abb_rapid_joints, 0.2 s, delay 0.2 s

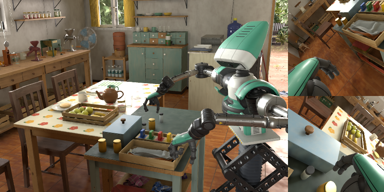R joints 96 76 -92 121 51 -78 80, 496 -326 943, 1 0 -100, 87 -50 1, 60, tips 15 10 124, 24 84 125, 6 84 125, -10 40 66, -22 39 59. L joints 79 103 -69 110 116 -61 -36, 412 417 1003, 0 -1 -100, -78 63 0, 57, tips 15 -11 124, 24 -83 125, 6 -83 125, -10 -40 66, -22 -39 59. Torso joints 243. Base. Camera 590 1484 1594, -2 -96 -29, -100 3 -2
T_ROB_R: MoveAbsJ [95.6,76.1,-92.4,121.2,50.8,-78.4,80.0], vmax, fine, tool0;
T_ROB_R: g_MoveTo 59.5;
T_ROB_R: Set_thumb [14.8,9.7,124.0];
T_ROB_R: Set_index [23.7,84.1,125.3];
T_ROB_R: Set_middle [6.5,84.3,125.2];
T_ROB_R: Set_ring [-9.8,39.9,65.7];
T_ROB_R: Set_little [-21.7,39.5,59.0];
T_ROB_L: MoveAbsJ [79.4,103.1,-68.8,110.2,116.1,-61.0,-35.7], vmax, fine, tool0;
T_ROB_L: g_MoveTo 56.8;
T_ROB_L: Set_thumb [14.6,-11.0,124.3];
T_ROB_L: Set_index [23.8,-82.6,125.3];
T_ROB_L: Set_middle [6.4,-82.9,125.4];
T_ROB_L: Set_ring [-9.8,-40.0,66.1];
T_ROB_L: Set_little [-21.6,-38.7,59.2];
Set_torso [242.8];
Set_base [0.0,0.0,0.0];

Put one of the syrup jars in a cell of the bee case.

T_ROB_R: MoveAbsJ [93.0,80.4,-93.3,120.1,48.9,-73.1,77.5], vmax, fine, tool0;
T_ROB_R: g_MoveTo 64.0;
T_ROB_R: Set_thumb [14.9,7.7,124.0];
T_ROB_R: Set_index [23.7,86.1,125.2];
T_ROB_R: Set_middle [6.5,86.8,125.2];
T_ROB_R: Set_little [-21.6,39.5,59.1];
T_ROB_L: g_MoveTo 57.0;
T_ROB_L: Set_thumb [14.8,-11.5,124.3];
T_ROB_L: Set_index [23.8,-82.8,125.3];
T_ROB_L: Set_middle [6.4,-83.1,125.4];
T_ROB_L: Set_ring [-9.9,-40.1,65.7];
T_ROB_L: Set_little [-21.1,-38.8,58.5];
Set_base [0.0,-0.1,0.0];
